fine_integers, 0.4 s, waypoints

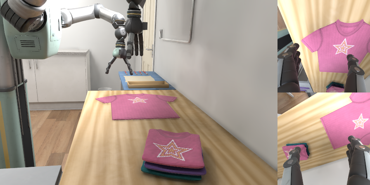R 499 -198 311, 0 0 -100, 32 95 0, 126, tips 0 -75 145, 23 74 147, 0 74 147, -23 74 147. L 454 178 164, -5 -19 -98, 100 -6 -4, 126, tips 0 76 145, 23 -74 147, 0 -74 147, -23 -74 147. Base. Camera 402 -1136 398, 13 96 -27, 99 -13 3
49901,-19827,31093,-5127,-30964,65,12610,0,-7530,14509,2303,7362,14674,0,7362,14674,-2303,7362,14674,45356,17791,16353,22040,20745,-2592,12610,0,7574,14486,2303,-7403,14656,0,-7403,14656,-2303,-7403,14656,0,0,0

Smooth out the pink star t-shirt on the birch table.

49922,-19815,31095,-5128,-30964,69,12610,0,-7528,14510,2303,7360,14675,0,7360,14675,-2303,7360,14675,46898,21636,17419,22168,22211,-34,12610,0,7574,14486,2303,-7403,14656,0,-7403,14656,-2303,-7403,14656,10,9,7
